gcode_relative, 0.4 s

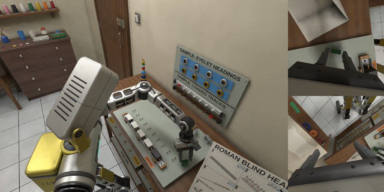R 270 -299 315, 0 0 -100, 0 100 0, 110. L 513 40 71, 1 -34 -94, -100 -4 0, 43. Base. Camera 259 -367 862, 8 77 -64, 99 -11 -1

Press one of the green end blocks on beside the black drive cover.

T2 G91 G1 X0.3 Y-0.3 Z-10.5
